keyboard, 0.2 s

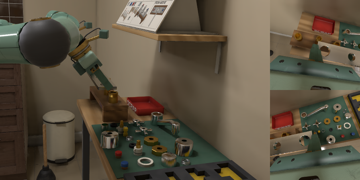R -72 224 892, 59 79 16, 28 -2 -96, 0. L -152 218 1157, 58 78 21, 31 3 -95, 0. Base. Camera 385, 1 25 97, 100 -4 0

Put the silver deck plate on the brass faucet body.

B 0 50 -0.1
